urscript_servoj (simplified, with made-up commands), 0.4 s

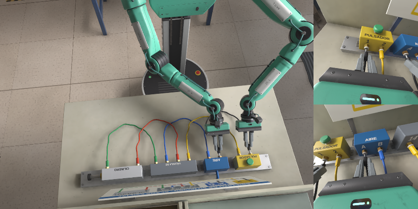R joints 39 -13 -48 54 -26 -53 -120, 761 120 66, 82 2 -57, 2 -100 0, 12. L joints 78 38 -121 84 3 -40 -68, 756 271 66, 82 -1 -57, -1 -100 1, 12. Torso joints 823. Base. Camera 1088 -155 1326, -42 -1 -91, 7 100 -4
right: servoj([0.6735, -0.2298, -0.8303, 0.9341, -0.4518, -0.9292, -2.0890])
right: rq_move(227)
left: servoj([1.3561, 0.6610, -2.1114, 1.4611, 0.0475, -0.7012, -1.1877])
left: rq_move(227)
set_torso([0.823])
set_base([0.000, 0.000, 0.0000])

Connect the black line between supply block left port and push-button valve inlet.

right: servoj([0.6989, -0.2435, -0.8249, 0.8809, -0.4476, -0.9045, -2.0819])
right: rq_move(254)
left: servoj([1.3547, 0.6431, -2.1095, 1.4202, 0.0612, -0.6760, -1.1945])
left: rq_move(255)
set_base([0.000, 0.000, 0.0004])
